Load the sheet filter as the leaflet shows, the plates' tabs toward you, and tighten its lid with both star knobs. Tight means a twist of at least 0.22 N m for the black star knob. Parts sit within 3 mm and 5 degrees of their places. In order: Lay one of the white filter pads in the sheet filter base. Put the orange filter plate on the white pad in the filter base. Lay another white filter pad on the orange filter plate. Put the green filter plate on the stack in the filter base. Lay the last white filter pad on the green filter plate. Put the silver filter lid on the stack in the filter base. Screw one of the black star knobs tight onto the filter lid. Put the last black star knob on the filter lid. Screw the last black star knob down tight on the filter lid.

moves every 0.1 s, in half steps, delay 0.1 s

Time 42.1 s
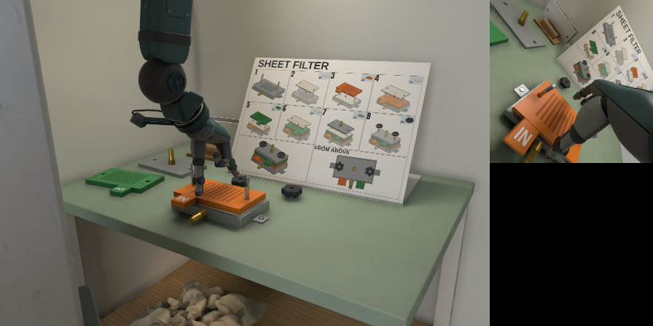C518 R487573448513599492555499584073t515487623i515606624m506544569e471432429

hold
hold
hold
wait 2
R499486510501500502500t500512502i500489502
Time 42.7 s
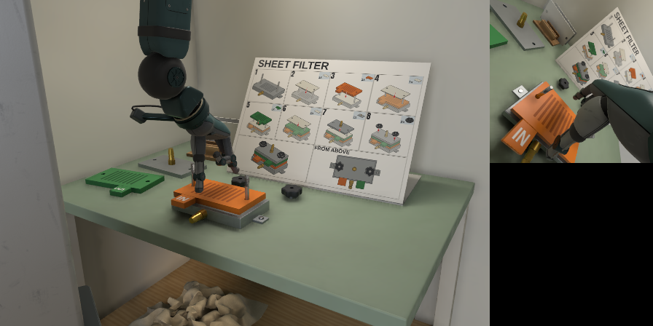C518 R487572448513599492555499584072t515487623i515606624m506543574e471431429

R499470524502502503500
R498450552507504507500t500512501i500487501
R495440580512508511500t500510500i500489500
R491442604514510515500t500509500i500490500
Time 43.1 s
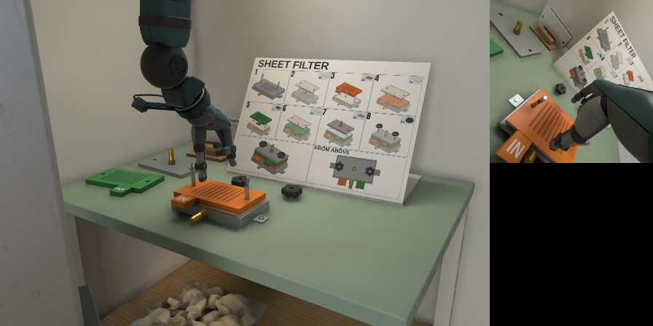C518 R487566453510599494556499583054t515499625i515594626m506543574e468426430

R490452616514512517500t500510500i500490500
R488464625515512519500t500510500i500489500
R489474629514512517500t500509500i500489500
R487484630514510517500t500509500i500488500
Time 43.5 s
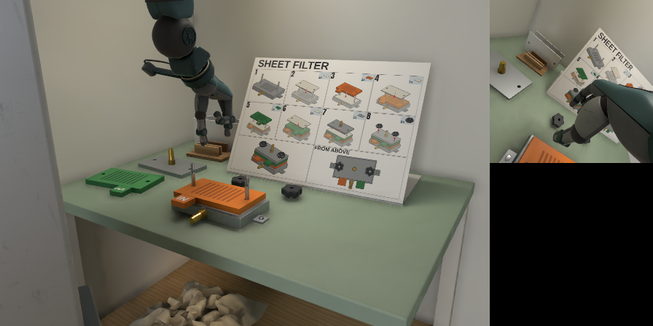C518 R485556476499600504563498578037t515510625i515581626m506543574e459418435

R488490632513510516500t500509500i500488500
R491494632512508514500t500509500i500493500
R493500631509508513500t500510500i500495500
R493506631508506512500t500507499i501491498m500500499
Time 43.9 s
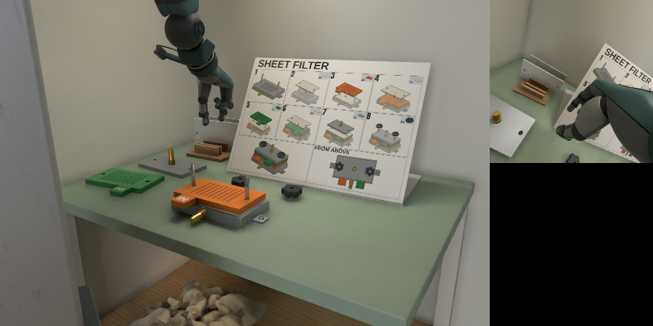C518 R482554503488599512568499573019t515521625i515567626m507543574e453423441

R493510631507504510500i500499499m499500500
R495514625506500506500
R499516615504496502500i499504501m500500501
R499516587502494499500
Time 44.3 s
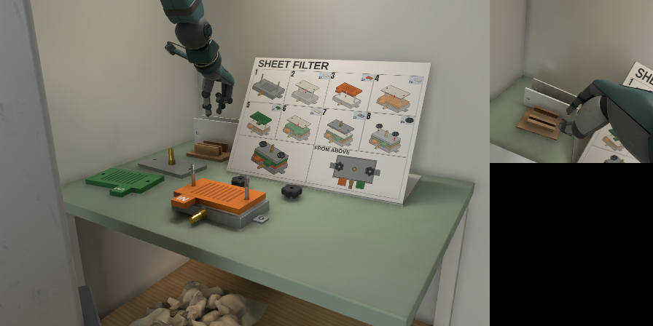C518 R481555530481597516570502571010t515528624i516564625m506543574e448438446

R501510557
R502506525
hold
R500500500502500499500
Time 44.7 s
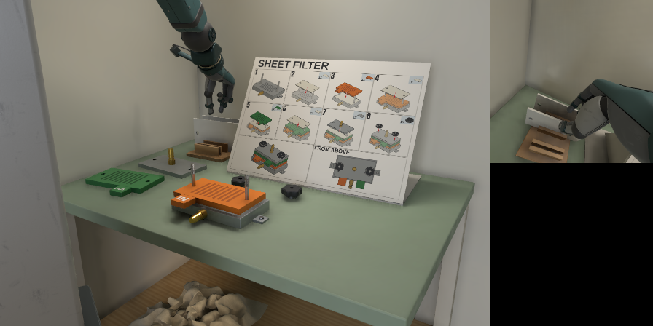C518 R480557543480597516568502573011t515528624i515566626m506543574e446454447

hold
hold
hold
hold
R500520500
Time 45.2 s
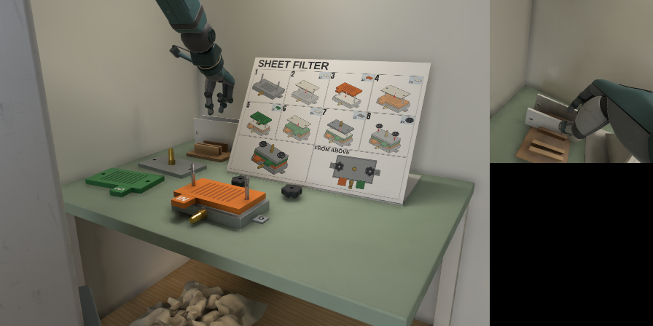C518 R480558543480597517568501573011t515528624i515566626m506543574e446453447

R498538501502498499500
R497550499
R497542499
R499528498
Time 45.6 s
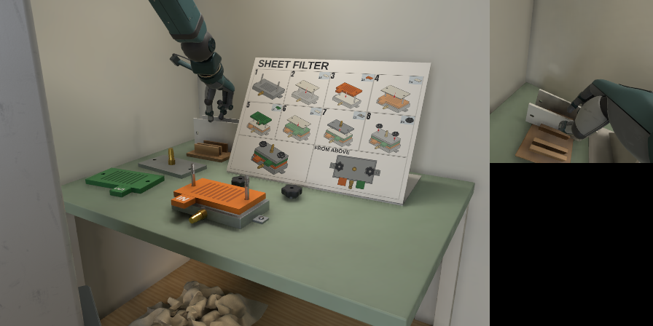C518 R480564543481597517567500574011t515528624i515566626m506543574e445461446

hold
hold
hold
Rt500504501i501494500
hold
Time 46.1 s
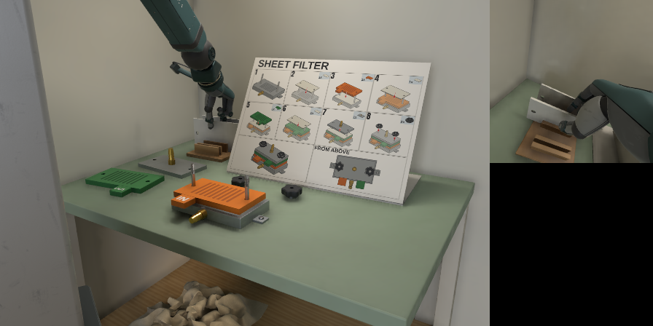C518 R480567543481597517567500574011t515528624i515566626m506543574e445466445

R500500500500500500500t500504500i501493499
Rt499506500i500493500
hold
Rt500505500i500495500
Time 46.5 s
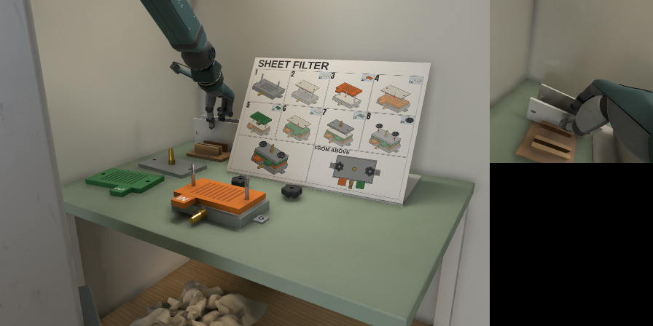C518 R480567543481597517567500574003t515533625i516558626m506543574e445466445

Rt500505500i501494500
Rt500505500
R500490500t500502499i500498499
R500474500t501506498i501494498m500500499
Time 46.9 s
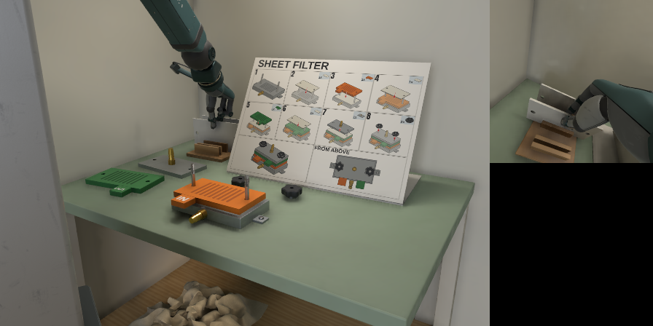C518 R480567543481597517567500574000t515537625i516554626m506543574e445466445

R492456498499494496500t501511496i502489496m500500497
R477446494496484491500t501513495i502487495
R459446484493468478500m500500497
R447452466490450466500i502487495m500500497
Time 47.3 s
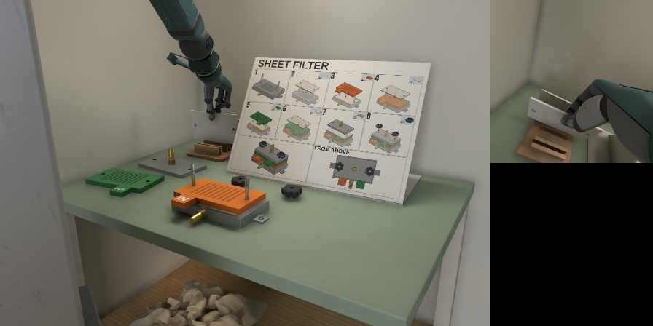C518 R478560543483597516564499577000t515539624i517552625m506543572e445454447

R444462448486438457500t502513496m500500497
R453470435483436452500m500500497
R466478426483436449500
R476482420483436449500m500500497
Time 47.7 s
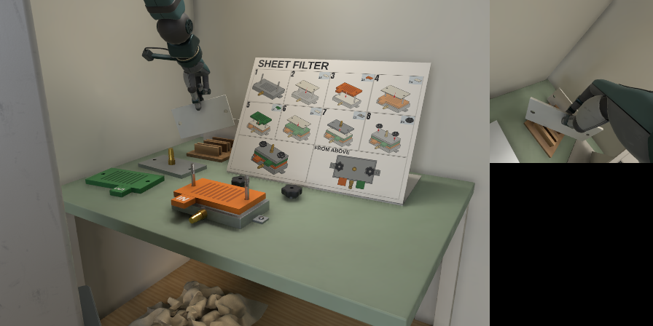C518 R469552533508600505528493596000t515539624i516552625m506543569e441433449

R484488413484436446500
R491494406484438446500m500500497
R498498401483440444500
R504502400483442444500
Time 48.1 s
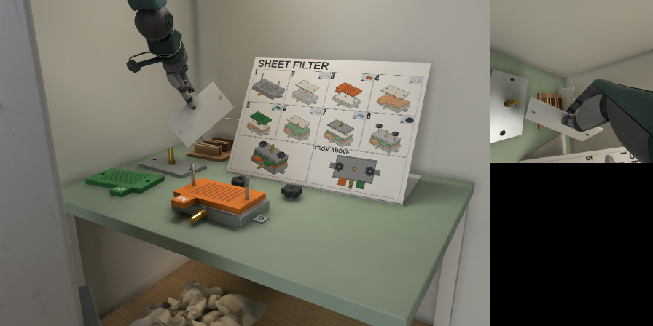C518 R467548515543590507482501598000t515539624i516552626m506543566e439421446

R509504396482442443500m500501498
R511508392481444441500
R517510391478444440500
R522516388477446439500
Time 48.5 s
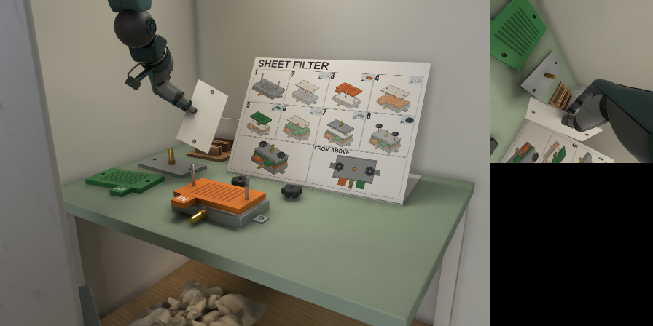C518 R469548495570568521450527582000t515539624i516552626m506544563e441416444

R526520385477450439500
R528522382476452437500
R531526379472454435500
R534530380467456435500
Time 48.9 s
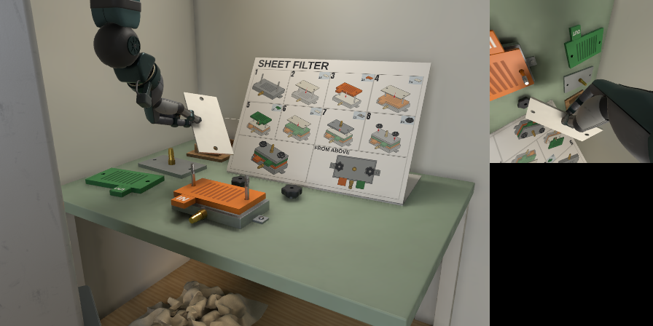C518 R473551472583539540444562555000t515539624i516552626m506544563e448421443

R535538382466460436500
R534544387464464438500
R527546406468470447500
R520538435475480461500
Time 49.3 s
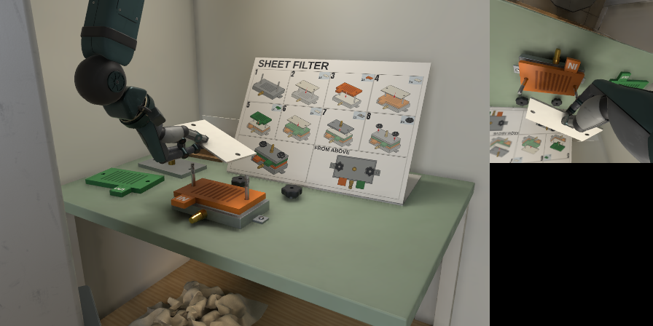C518 R479557450580514559468592523000t515539624i516552626m506544563e461438438

R512526464484488479500
R506512484492496491500
hold
hold
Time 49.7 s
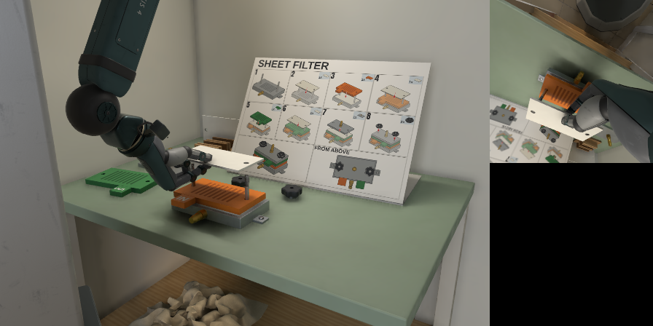C518 R481562441575507566484598508000t515539624i516553626m506544563e467448434

hold
hold
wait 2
R501512502
R499522503
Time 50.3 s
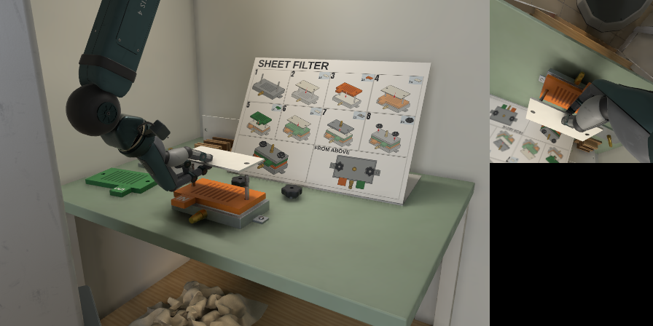C518 R482562441575507566484598508000t515539624i516553626m506544563e468448433

R499522503
R499514503500500500500
R500514500
R500516500498500501500
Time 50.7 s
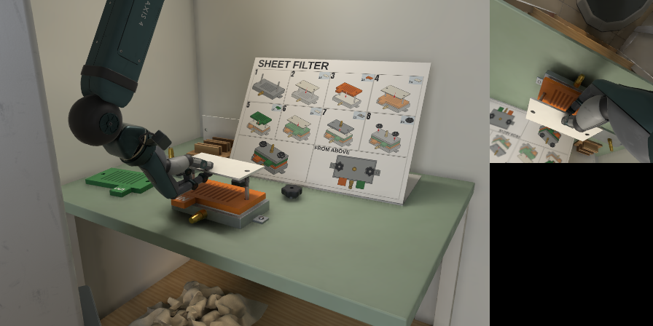C518 R482566441575507566484598508000t515539624i516553626m506544563e467452433

R500510500486500512500
R501500502476500523500
R501494502479500519500
hold
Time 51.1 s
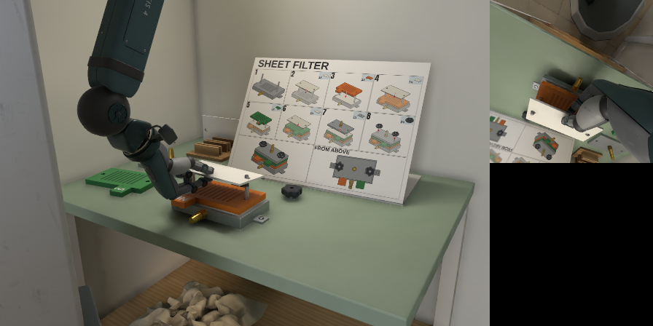C518 R482568441574521564475597498000t515539624i516553626m506544563e468447434

hold
hold
hold
R501504502493502507500
R501510502484502515500
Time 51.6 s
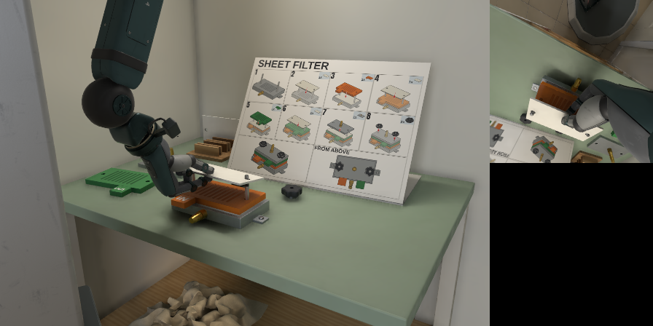C518 R482568441573524564473596496000t515539624i516553626m506544563e468444434

R502518503482500516500
R502524503485500514500
R501516502491500508500
R501506502
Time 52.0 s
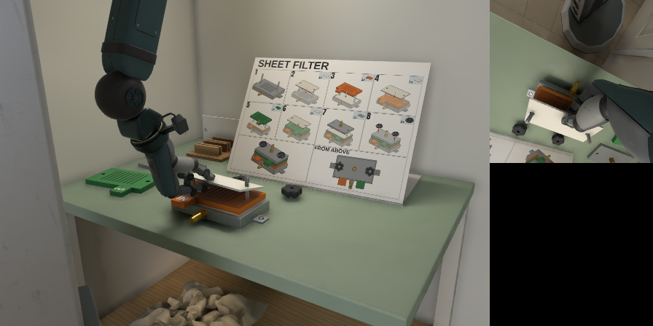C518 R482572441571537560464592486000t515539624i516553626m506544563e467440434

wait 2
Rt502509497i502490496
R501500502t501503499i501497499
R501498502t500499500i500501500
R500498500t500497500i500503500
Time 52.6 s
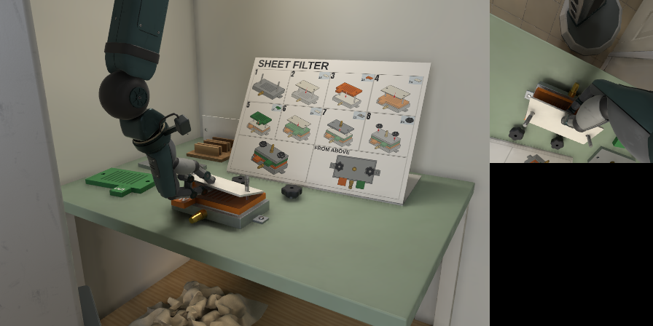C518 R482573442570539560462591484000t515539624i517553626m506544563e467440434

R490502492t500495500i499505500
R479502483t500491500i499509499m500501503
R467496471500498500500t500495500m500499504
R462488467i499504500m500499508
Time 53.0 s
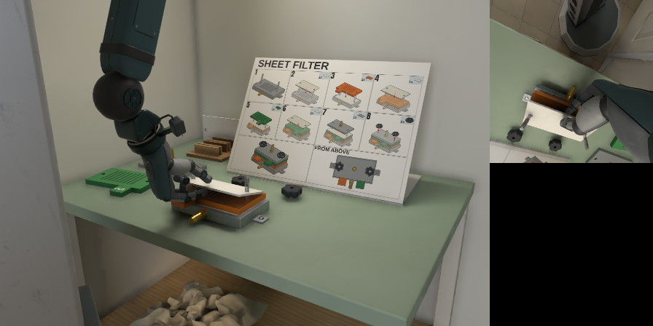C518 R479573439570539560462591484005t515532624i516560625m507545564e467440434

R468474473500498500500
R479464483
R490472492m500500502
Rm500500502
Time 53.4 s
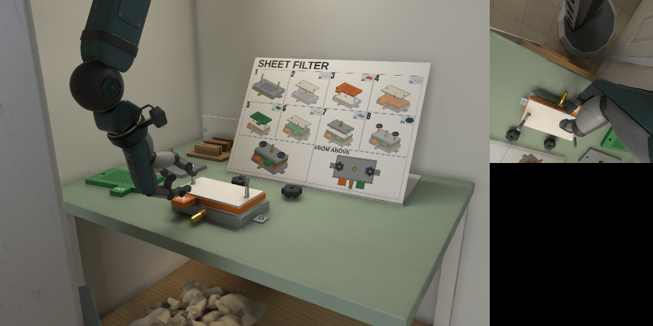C518 R473567434569539561462591484007t515531624i515563626m507544571e466438434

Rm500500502
Rm500500502
hold
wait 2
R498492504505508504500t500488500i500512500
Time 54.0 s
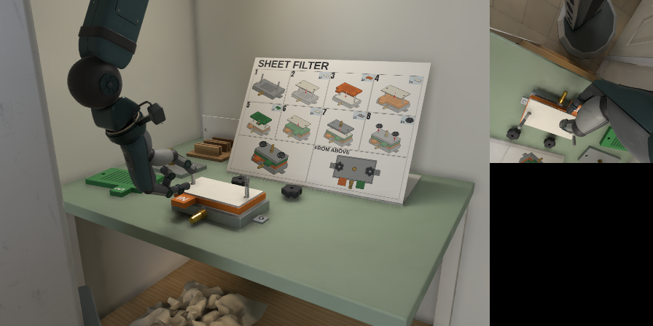C518 R473567434569539561462591484007t515531624i515562626m507543574e466437434

R494482509509520511500t500477500i500524500
R480468525520536523500t500466500i499534500
R468462542528550532500t500467499i500533498
R456462557532558539500t500477498
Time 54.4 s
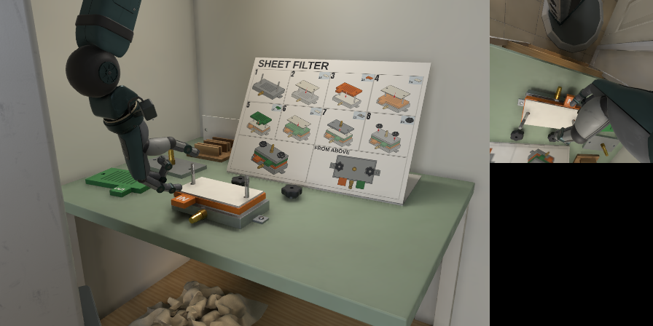C518 R471562437575541551451587501047t515505625i515591626m507543574e463433436

R450466566533562543500
R445470574531562547500
R442474576529562548500
R442478576527562549500
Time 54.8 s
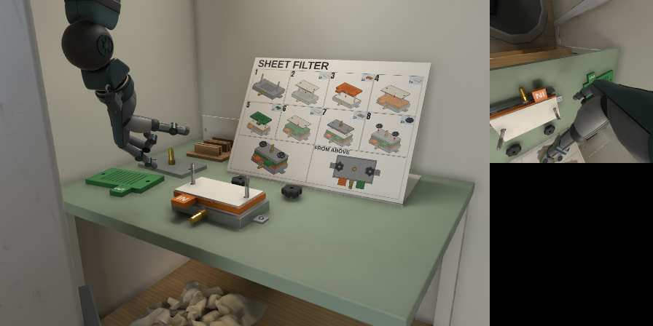C518 R461556450577557528437565543071t515488623i515605624m507543574e449421442

R444482575524562549500
R445484574523562550500
R447486573523564550500
R449490572521564551500
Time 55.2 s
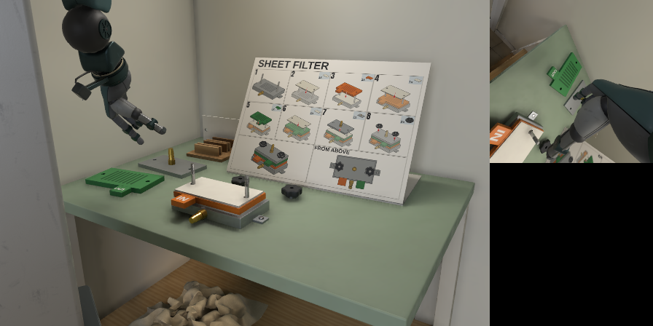C518 R450553464562578508447534578071t515488623i515605624m507543574e438413444

R449492569518564550500
R452494565518564550500
R456496560518564550500
R458502556517564551500
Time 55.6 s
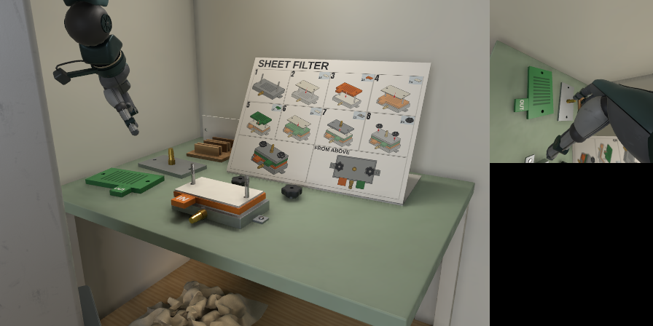C518 R440553477532595498481509598071t515488623i515605624m507543574e431411445

R462506551517564551500
R469510544516564550500
R477512534513560546500
R485512521511546536500
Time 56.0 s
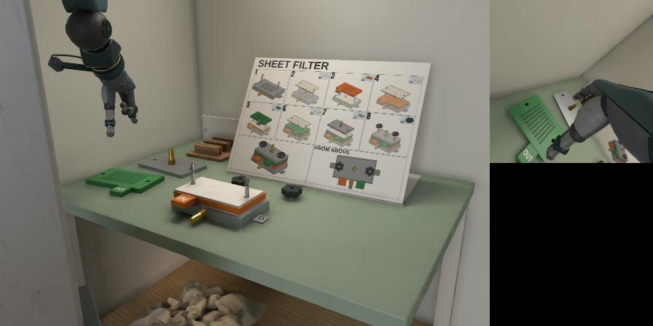C518 R432554487497600502525499597071t515488623i515605624m507543574e428414447

R492510510507530522500
R497508502502514511500
R500502500
hold
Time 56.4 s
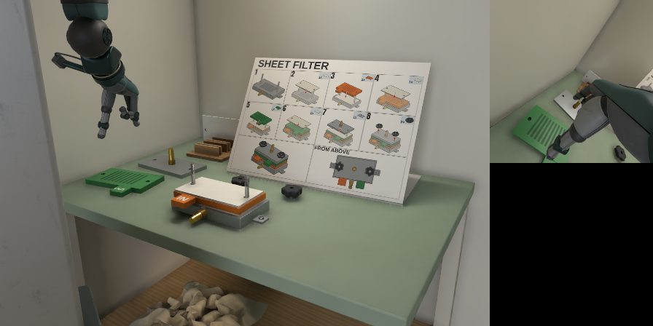C518 R429556489483598507543501590071t515488623i515605624m507543574e427417448

R500500500502500499500
R500500500
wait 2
R500504500
R500516500e500516500
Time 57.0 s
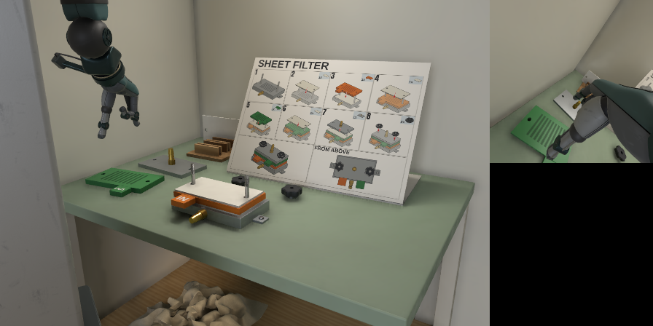C518 R430556489483598508543500591071t515488623i515605624m507543574e428417449

R500534500e500532500
R500548500e500548500
R500556500e501554502
R500554500e501554502
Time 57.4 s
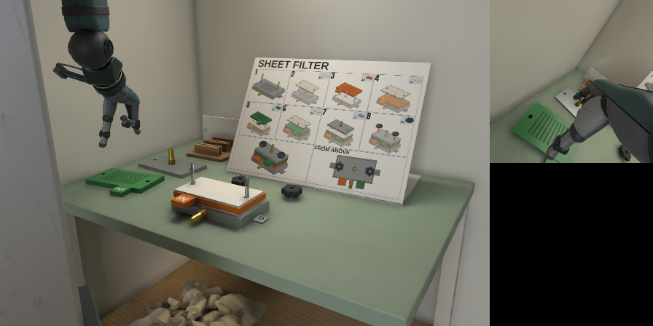C518 R430562489483598508543500591071t515488623i515605624m507543574e428424449

R500548500e500548500
R500544500e500544500
R499538498e499538498
R500524500e499524496
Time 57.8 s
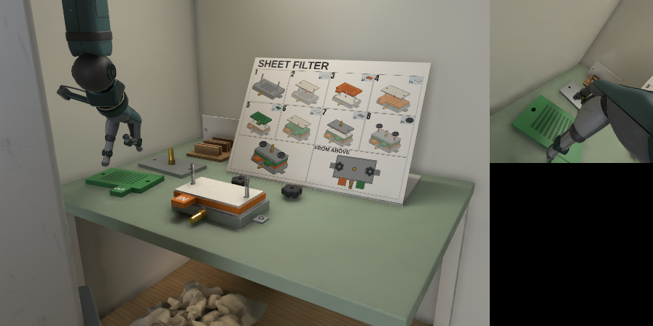C518 R430573489483598508543500591071t515488623i515605624m507543574e428434449

R500508500
hold
hold
hold
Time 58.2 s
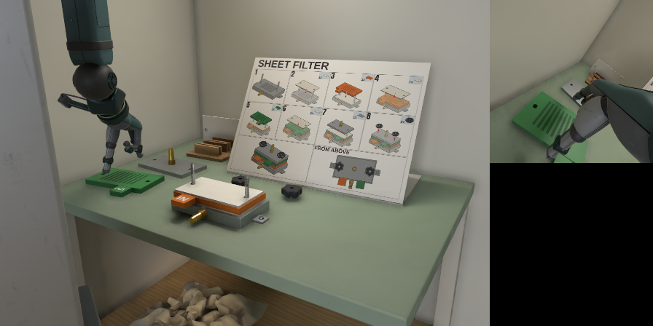C518 R430576489484598508543500591071t515488623i515605624m507543574e428437448

hold
R502520499
R501540497
R501550497
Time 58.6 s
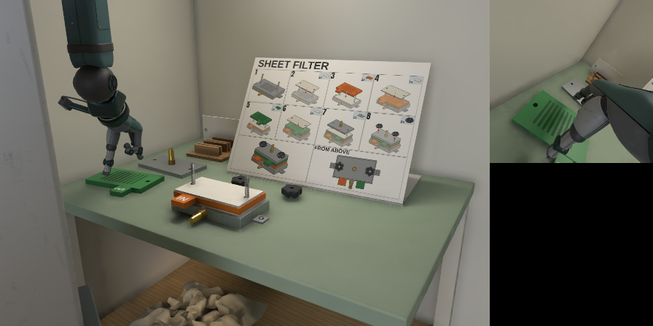C518 R430578489484598508543500590071t515488623i515605624m507543574e428438449

R500546500
R500528500500502500500
R500510500
hold
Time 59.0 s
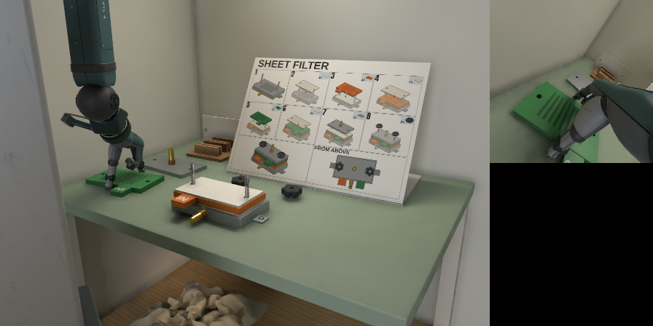C518 R430586489483598508543500590071t515488623i515605624m507543574e428447451

R502500499500500500500
hold
R500500500
Rt500504501i500495501
hold
Rt500508501i500495501
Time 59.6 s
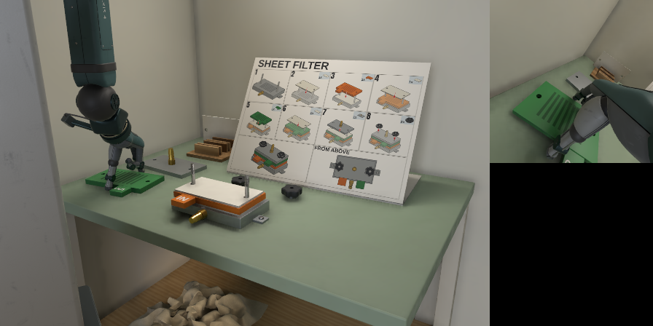C518 R430586489483598508543500590068t515490624i515602625m507543574e428447451

Rt500507500i500502499
Rt500502500i500503499
Rt500505501i500499500m500500499
R500500500499498498500t500504502i500497501m500500497
